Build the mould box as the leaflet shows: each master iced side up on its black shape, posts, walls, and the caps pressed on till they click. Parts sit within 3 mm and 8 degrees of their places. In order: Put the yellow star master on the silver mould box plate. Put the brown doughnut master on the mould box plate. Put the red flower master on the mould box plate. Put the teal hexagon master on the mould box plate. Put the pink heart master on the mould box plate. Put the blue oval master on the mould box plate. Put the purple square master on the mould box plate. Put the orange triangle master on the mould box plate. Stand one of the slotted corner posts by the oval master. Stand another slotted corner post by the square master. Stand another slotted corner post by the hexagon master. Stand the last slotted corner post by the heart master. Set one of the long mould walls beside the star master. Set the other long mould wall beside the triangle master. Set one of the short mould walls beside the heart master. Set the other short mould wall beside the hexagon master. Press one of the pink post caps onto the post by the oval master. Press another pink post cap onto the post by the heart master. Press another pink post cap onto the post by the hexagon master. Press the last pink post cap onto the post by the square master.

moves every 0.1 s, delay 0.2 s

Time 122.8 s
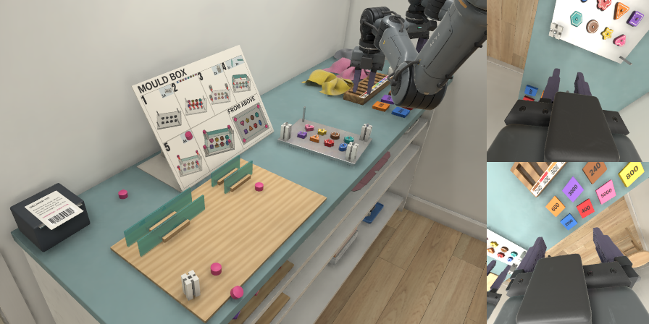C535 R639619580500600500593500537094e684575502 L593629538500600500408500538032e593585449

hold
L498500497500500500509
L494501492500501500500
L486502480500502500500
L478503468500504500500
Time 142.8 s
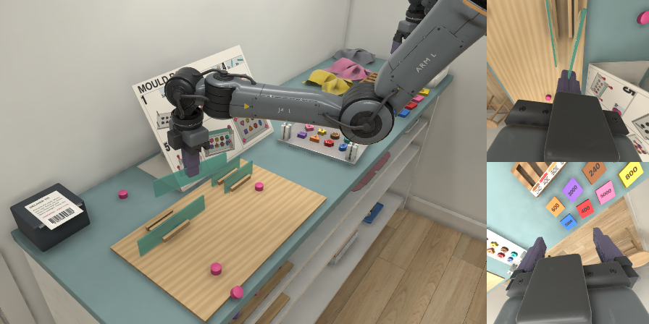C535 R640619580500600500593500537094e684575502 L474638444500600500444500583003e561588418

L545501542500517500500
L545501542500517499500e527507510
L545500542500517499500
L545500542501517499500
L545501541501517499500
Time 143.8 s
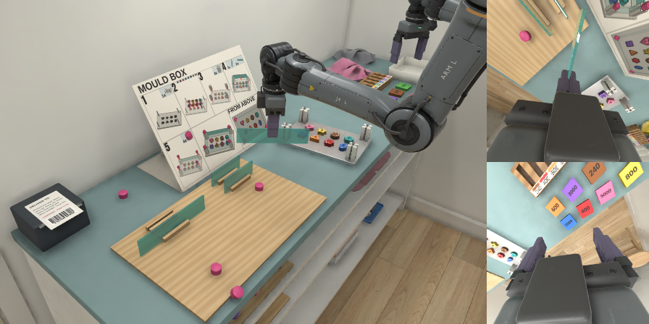C535 R640619580500600500593500537094e684575502 L524638489500600500506500600003e585594424

L545500541501516500500
L545500541501516499500
L545500541500517499500
L544499541500516500500
L544499541501514500500
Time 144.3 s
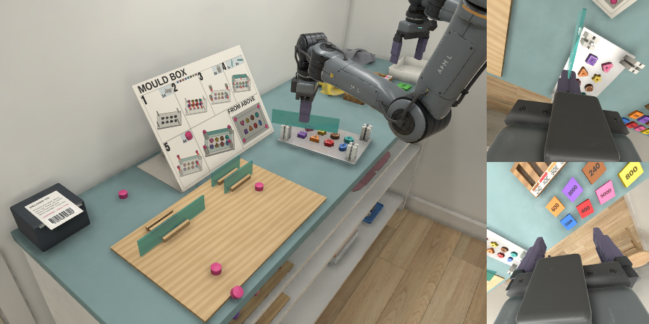C535 R640619580500600500593500537094e684575502 L549639512500600499538500593003e588592432

L543500539501511499500
L539500536500507500500
L529501527500503500500
L520503518
L510507508
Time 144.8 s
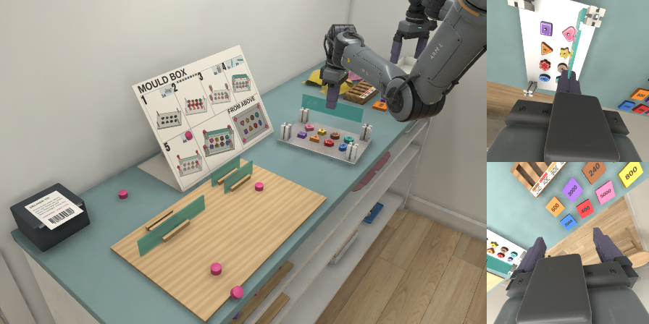C535 R640618580500600500593500537094e684575502 L571639532500600500553501585003e590588444

L503508503
L500506500
L499504500
hold
L500501500
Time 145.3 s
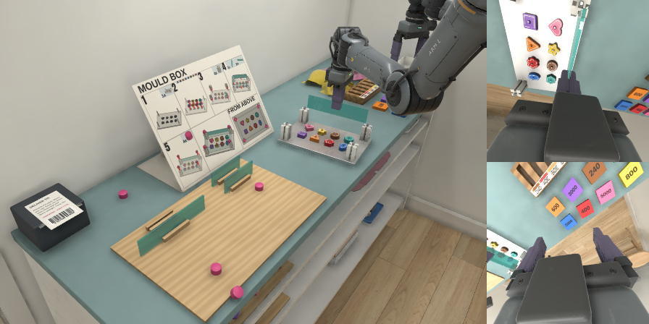C535 R640619580500600500593500537094e684575502 L574642534500600500553500585003e590587446

L500501500
L500501500500501500500
hold
hold
hold
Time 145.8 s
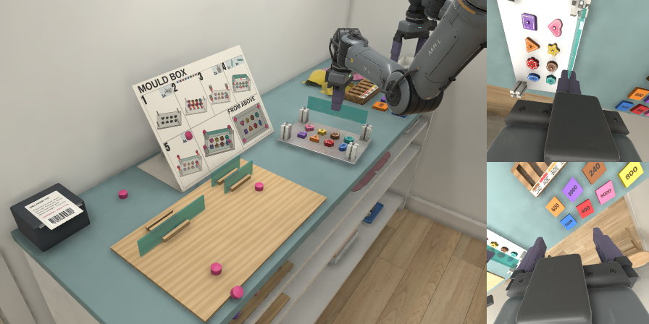C535 R640619580500600500593500537094e684575502 L574642534500600500554500584003e590587446

L500501499
L499503499500501500500
L499503500
L500502501
L500502500
L500502500
hold
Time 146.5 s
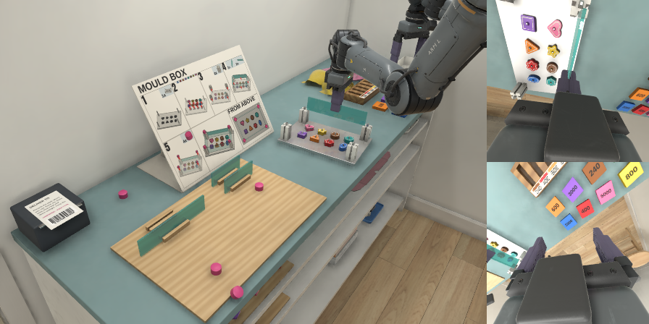C535 R640619580500600500593500537094e684575502 L574644534500600500555500584003e590587446

L501502500
hold
L501502500
L501502500
hold
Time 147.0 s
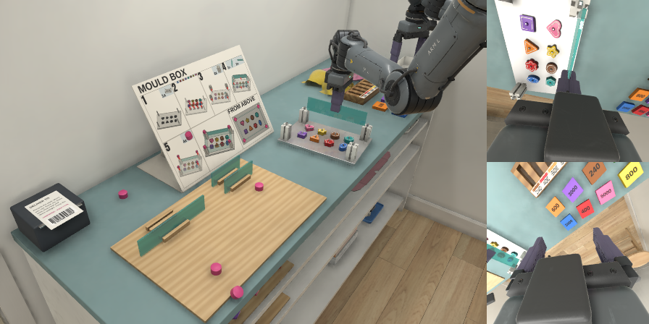C535 R640619580500600500593500537094e684575502 L574644535499600500555500584003e589587446

hold
L500502499
L500503499
L500504498
hold
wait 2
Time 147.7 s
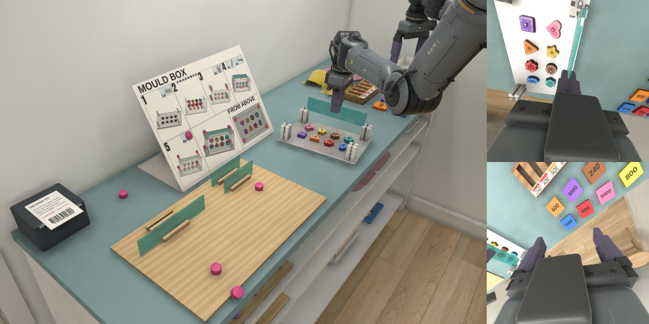C535 R640619580500600500593500537094e684575502 L574645535499600501555500584003e589587445

L500501499
L501500498
L501499498499499499500
hold
L500500500499499499500
hold
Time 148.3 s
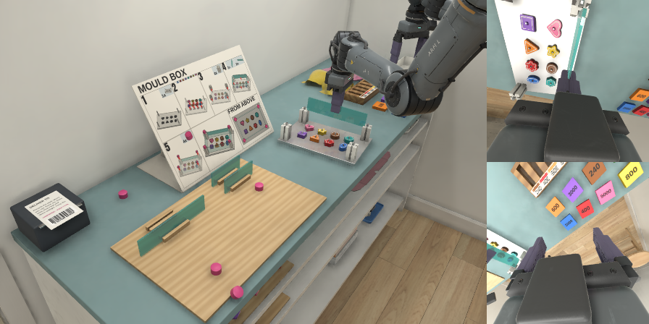C535 R640619580500600500593500537094e684576502 L574644534500600500554500584003e590587445

L500499500500500500500
L500500500
L500500501500501500500
hold
L500500501500501500500
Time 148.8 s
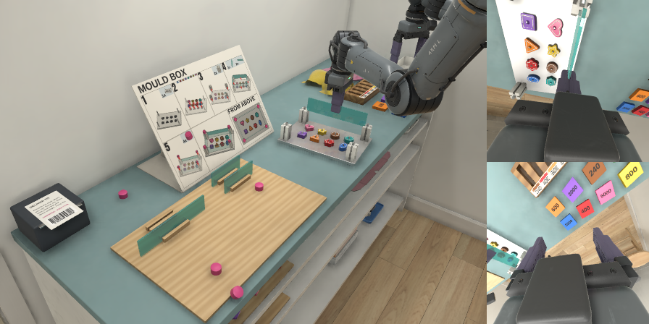C535 R640619580500600500593500537094e684575502 L574644534500600500554500584003e590587445

hold
L501500501501501500500
L501500501
L500501500
L500501500500500500500
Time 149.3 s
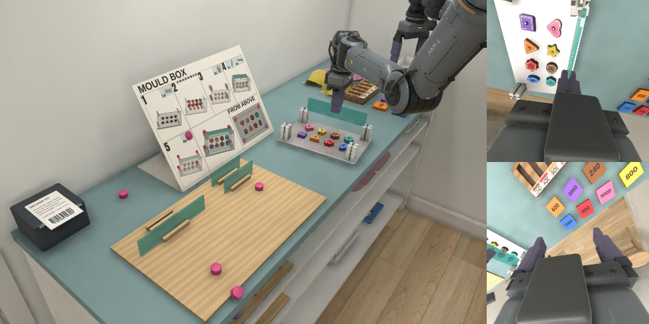C535 R640619580500600500593500537094e684575502 L574644534500600500555500584003e590587446

L500502499
L500502499500499500500
hold
hold
hold
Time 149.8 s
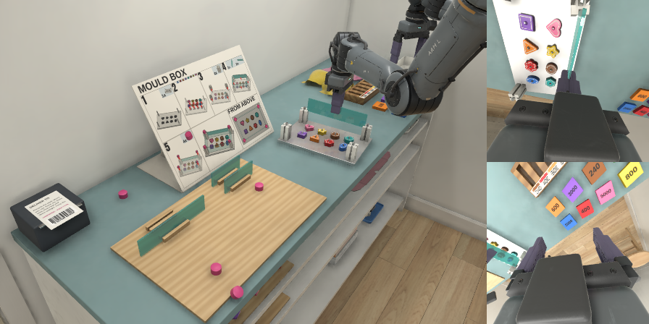C535 R640619580500600500593500537094e684575502 L574645534500600500554500584003e590587445

L500501500
L500503500
L500507500
L500511500
L500514500
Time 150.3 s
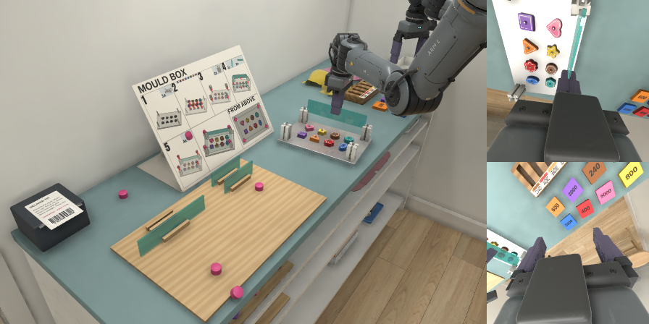C535 R640619580500600500593500537094e684575502 L574647534500600500554500584003e589587445

L500515500
L500515500
L500513500
L500509500
L500504500
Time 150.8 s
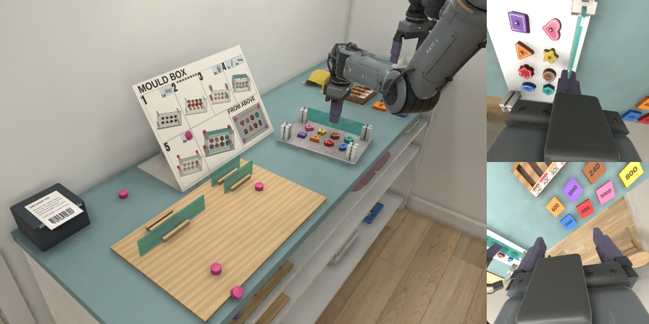C535 R640619580500600500593500537094e684575502 L574655534500600500554500584003e588587446

L500502500500500500500
hold
hold
L500501500500500501514
L500501500500500501507
L500501500501500501500
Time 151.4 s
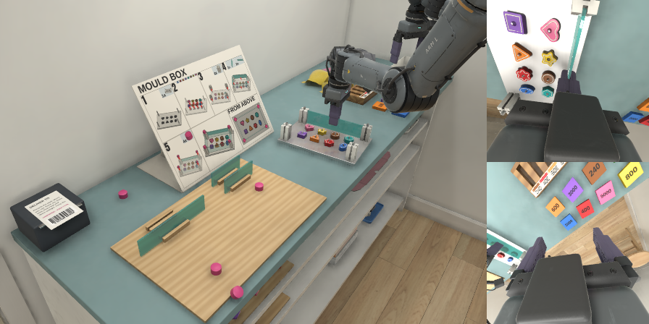C535 R640619580500600500593500537094e684575502 L574656534501600499554500584003e588586447

hold
hold
hold
hold
hold
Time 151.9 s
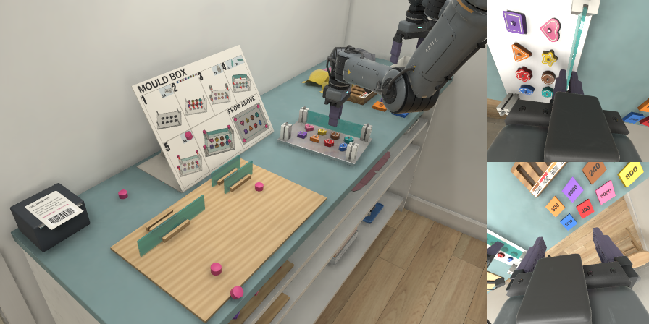C535 R640619580500600500593500537094e684576502 L574656534500600500554500584010e588587446

L500495500
L500489500500500500508
L500479500
L498471497500499500500
L491475490500496500500
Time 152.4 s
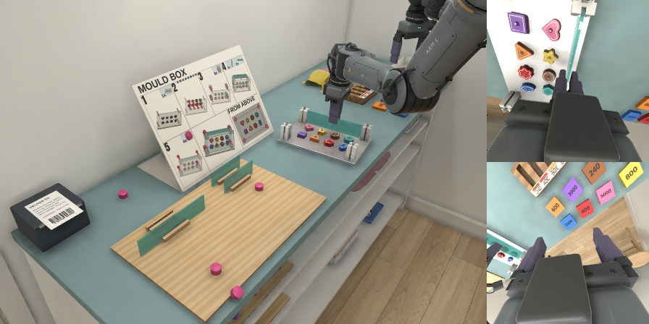C535 R640619580500600500593500537094e684575502 L574651534500600500554500584010e589587446

L482485482499492500500
L472494471499487500500
L464498463500484500500
L459501457500482500500
L458501457500482500500
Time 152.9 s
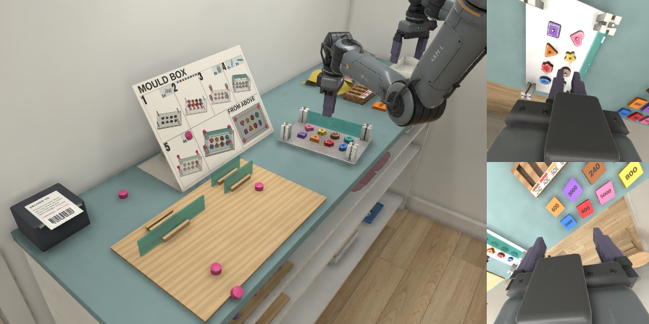C535 R640618580500600500593500537094e684575502 L562643522500600500538500593018e589591436

L458500457499482500500
L458500457499481500500
L458500457500481500500e500503484
L458500457500482501500e500502487
L458501457499482501500e496502488
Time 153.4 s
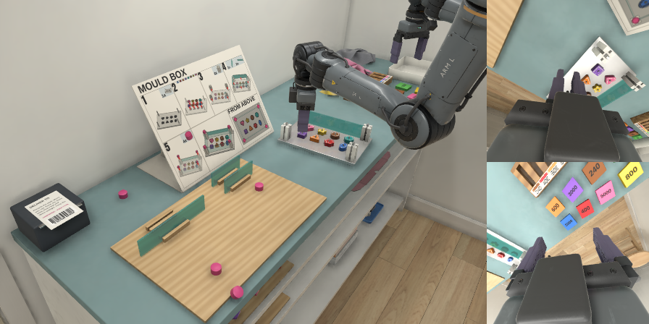C535 R640619580500600500593500537094e684575502 L538643498501600500503500600018e589595424

L458500457499481500500
L458500457500481500500
L458500457500482500500
L458500456499482500500
L458500457499482501500
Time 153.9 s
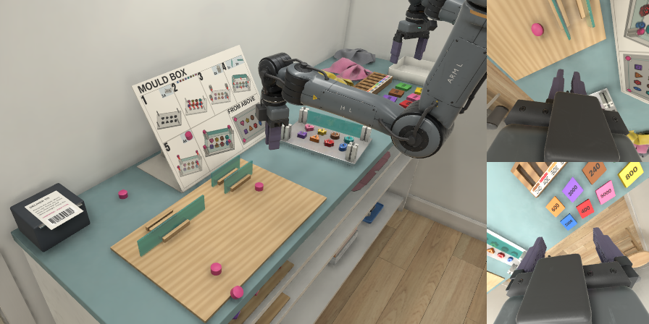C535 R640619580500600500593500537094e684576502 L514643474501600500467500595018e586595419

L458500457500482501500
L458499457500481501500
L458499457500481500500
L458500457499482500500
L458500457499485501500
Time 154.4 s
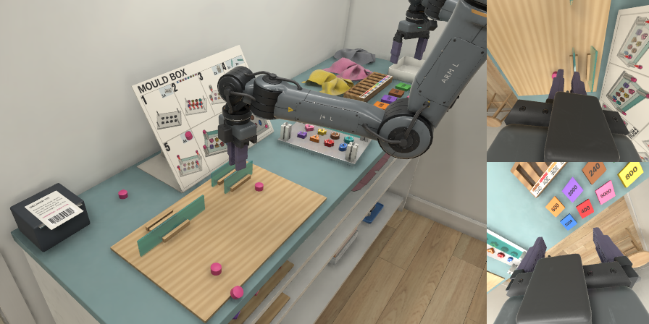C535 R640619580500600500593500537094e684576502 L491643450501600501436500577018e575593417

L459499458500488501500
L464500463500492500500
L471500470500496500500
L482500481
L491500491
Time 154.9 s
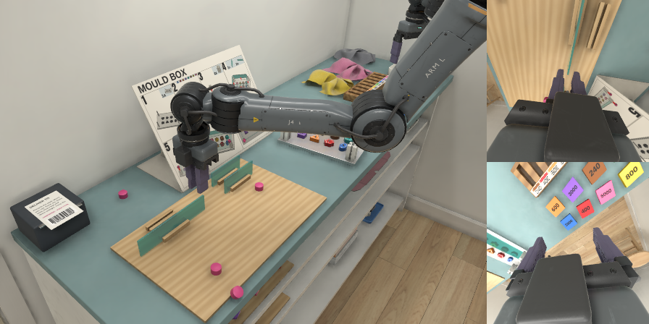C535 R639619580500600500593500537094e684576502 L470643429501600500422500563018e559587414

L497501497
L499502499
hold
L500502501
hold
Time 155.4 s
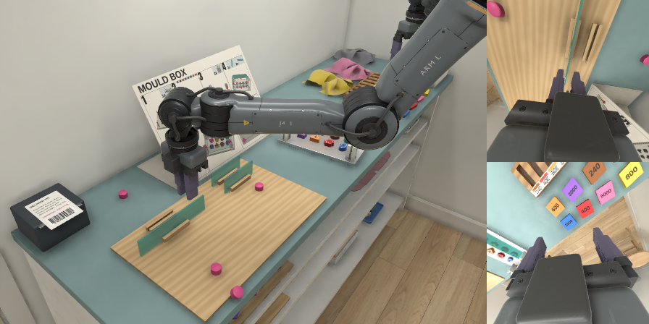C535 R640619580500600500593500537094e684575502 L468644426500600500422500563018e557586413

hold
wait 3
L498502497
L495504492
L489510485
L483517479
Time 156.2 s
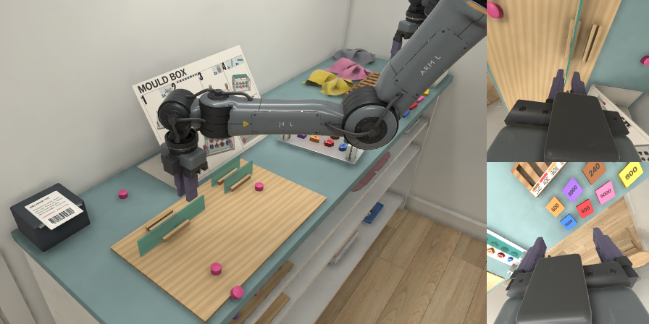C535 R640619580500600500593500537094e684575502 L467645426500600500422500563018e557586413

L484522479
L488523484
L494517492
L498509498
L500504500
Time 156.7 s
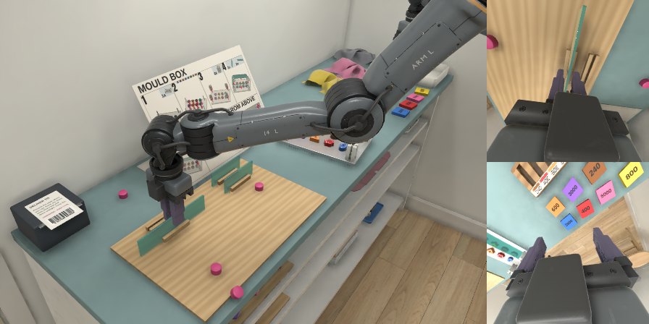C535 R640619580500600500593500537094e684576502 L460656416501600500422500563018e547580410

hold
hold
L500501500500499500482
hold
hold
hold
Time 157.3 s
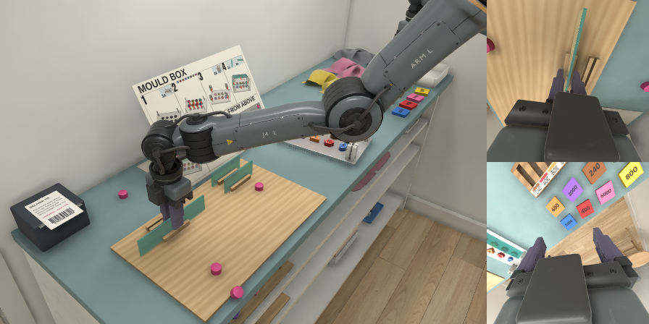C535 R640619580500600500593500537094e684575502 L460657416500600500422500562018e547580410

hold
L500500500
hold
hold
L500495500
L500488501499501500500
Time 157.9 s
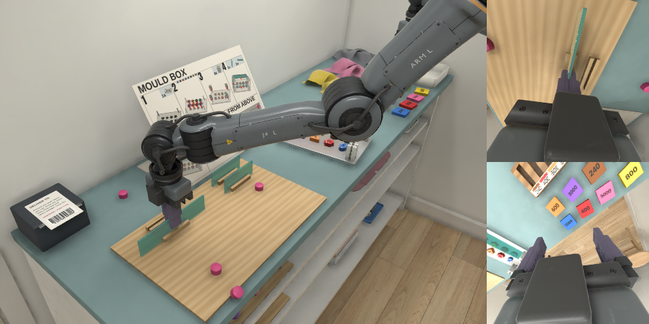C535 R640619580500600500593500537094e684575502 L460657416500600500422500562003e547580410

L504477504499502500500
L510468509500505500500
L521470519501510500500
L531478529500515500500
L540489538500519499500
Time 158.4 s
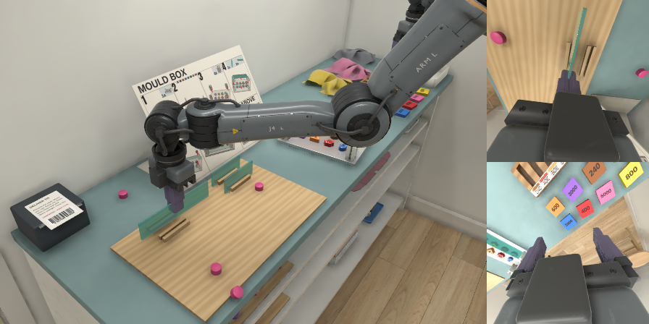C535 R639619580500600500593500537094e684575502 L464644421499600500427499569003e555585411

L544497541500521499500
L545501542500522499500
L545501542500522499500
L544501543500522499500
L544501543500522499500e529506510
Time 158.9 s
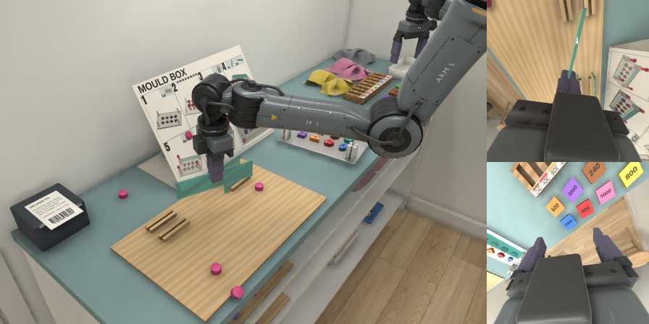C535 R640619580500600500593500537094e684575502 L485641440500600500455500590003e570592415

L545501542500522499500
L545500543501522500500
L545500543501522500500
L544500542500522499500
L544500542500522499500
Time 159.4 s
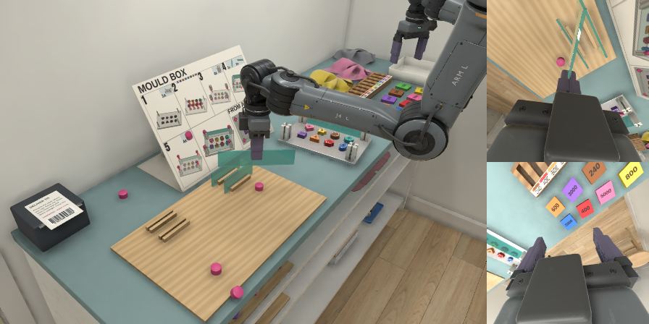C535 R640619580500600500593500537094e684576502 L510641464499600500496500600003e586595418

L544500543500521499500
L545501542500521499500
L544500542500521500500
L543500542501518500500
L542500540501514499500
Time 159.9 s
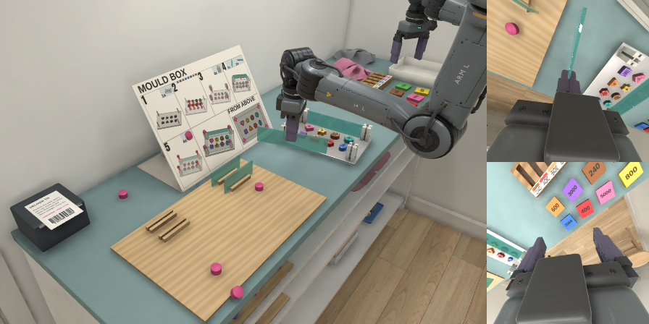C535 R640619580500600500593500537094e684576502 L538641489500600499541501591003e594596421

L537500535500508499500
L529499528500503500500
L517500517
L508501507
L503503502
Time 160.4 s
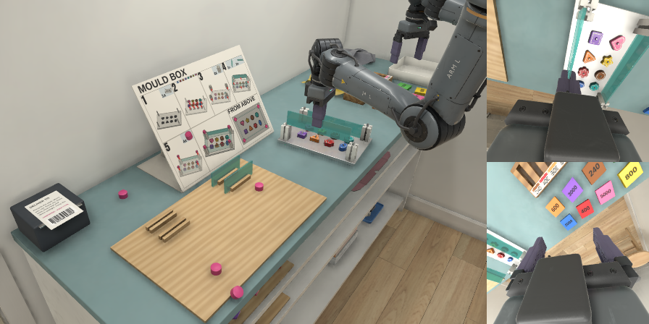C535 R640619580500600500593500537094e684576502 L555641506500600499553501585003e593595426

hold
L499502500
L499502500
hold
hold
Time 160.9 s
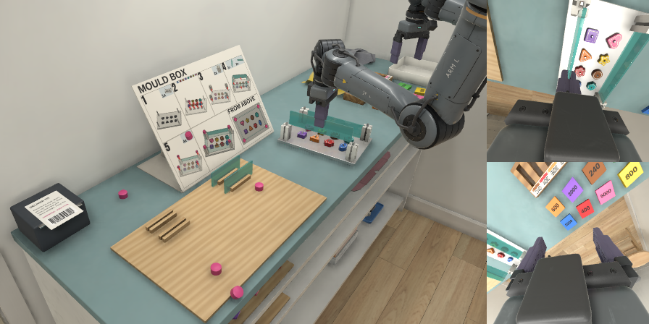C535 R640619580500600500593500537094e684576502 L556642507500600500553500585003e593595426

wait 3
L500502500
L500503500
L499503499
L499503499
L500502500
L501502501
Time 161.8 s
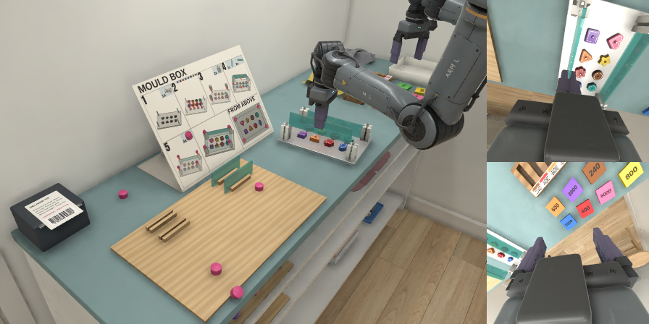C535 R640619580500600500593500537094e684576502 L556644506500600500553500585003e593595426

hold
hold
L501501501
hold
L501502501
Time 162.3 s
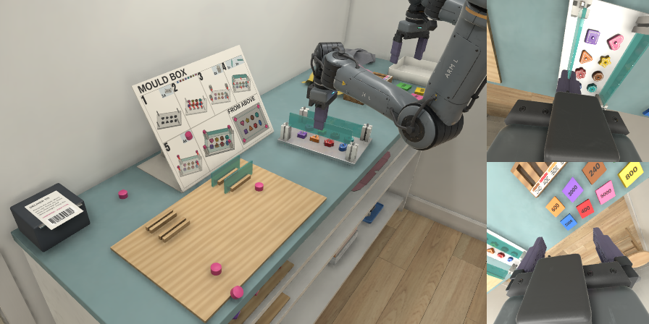C535 R640619580500600500593500537094e684576502 L556644507499600500553500585003e593595425

hold
L500500500
hold
L499501499
L499502499
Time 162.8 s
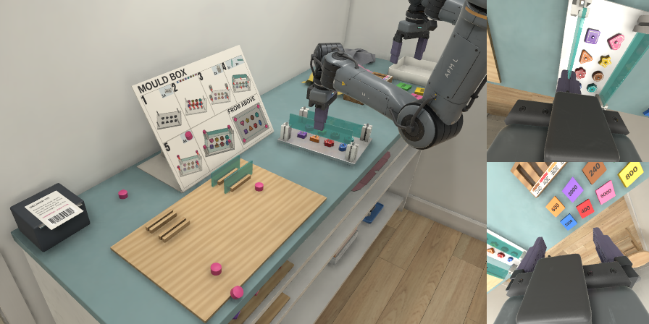C535 R640619580500600500593500537094e684576502 L556645507500600500553500585003e593595426

hold
hold
hold
L500501500
L500503500
L500507500
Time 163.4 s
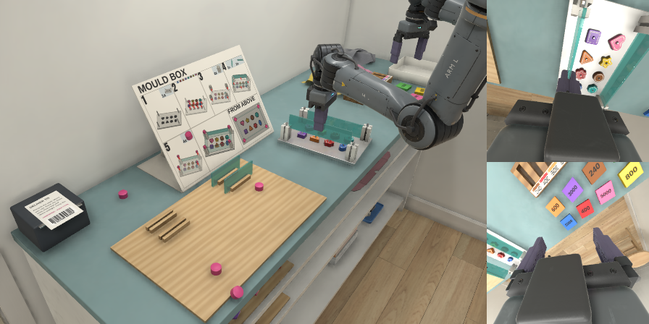C535 R640619580500600500593500537094e684576502 L556645507500600500553500585003e593595425

L500512499
L500515500
L500515500
L500514500
L500512500
